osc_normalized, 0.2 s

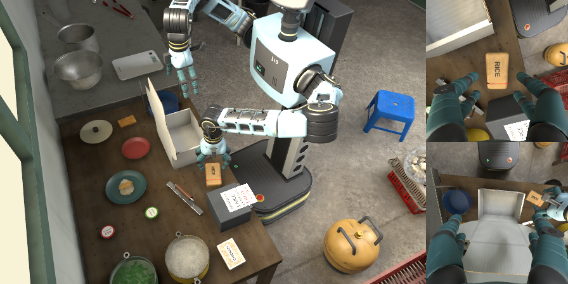R 472 -19 305, 0 0 -100, 0 100 0, 112, tips 19 -66 131, 19 66 131, -19 66 131, -19 -66 131. L 469 189 89, 0 0 -100, -90 44 0, 61, tips 19 40 132, 19 -38 132, -19 -38 132, -19 38 132. Base. Camera 808 780 1012, -32 -56 -77, -87 49 0

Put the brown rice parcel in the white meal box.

[0.000, 0.000, 0.000, 0.000, 0.000, 0.000, -1.00, 0.000, 0.000, 0.000, 0.000, 0.000, 0.000, 0.000, 0.000, 0.000, 0.000, 0.000, 0.000, -0.001, -0.005, -0.066, 0.000, 0.000, 0.000, -0.44, 0.000, 0.023, 0.001, 0.000, -0.026, -0.004, 0.000, -0.026, -0.004, 0.000, 0.025, -0.004, 0.000, 0.000, 0.000]
